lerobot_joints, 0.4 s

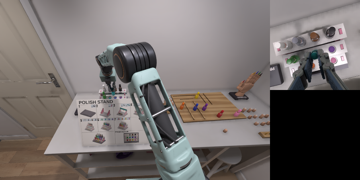R joints -28 43 0 74 -11 49 34, 641 281 193, 30 0 -95, 1 -100 0, 14. Torso joints 418. Base. Head -2 40. Camera 5 132 713, 76 -3 -65, -3 -100 0
{"j1.pos": -28.0, "j2.pos": 42.5, "j3.pos": 0.0, "j4.pos": 73.8, "j5.pos": -10.7, "j6.pos": 48.7, "j7.pos": 33.7, "grip.pos": 11, "t1.pos": 417.6, "forward.pos": 0.0, "left.pos": 0.0, "turn_left.pos": 0.0, "pan.pos": -2.0, "tilt.pos": 40.3}

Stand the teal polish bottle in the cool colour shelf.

{"j1.pos": -30.7, "j2.pos": 46.3, "j3.pos": -0.1, "j4.pos": 70.4, "j5.pos": -10.9, "j6.pos": 48.3, "j7.pos": 36.3, "grip.pos": 6, "t1.pos": 417.7, "forward.pos": 0.0, "left.pos": -0.3, "turn_left.pos": 0.0, "pan.pos": -2.0, "tilt.pos": 40.3}
